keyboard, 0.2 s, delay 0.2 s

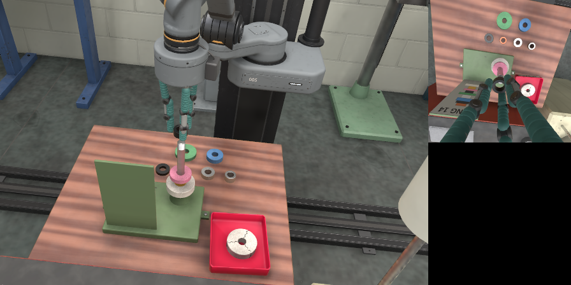R -34 523 616, 0 100 1, 68 -1 73, 28. Base. Camera 1499, 5 67 74, 100 -8 0

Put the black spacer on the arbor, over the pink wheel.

> f9 x6
